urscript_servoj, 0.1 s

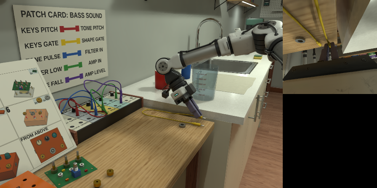R joints 71 109 -111 91 118 -108 13, 584 -267 1, -63 -1 -77, 1 -100 0, 9. Torso joints 616. Base. Camera 338 546 342, 50 -81 -30, -85 -52 0
servoj([1.2321, 1.8958, -1.9417, 1.5952, 2.0613, -1.8806, 0.2283])
rq_move(235)
set_torso([0.616])
set_base([0.000, 0.000, 0.0000])

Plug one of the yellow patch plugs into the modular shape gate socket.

servoj([1.2772, 1.9423, -1.8535, 1.6299, 2.0699, -1.8356, 0.2370])
rq_move(255)
set_base([0.000, 0.000, 0.0001])
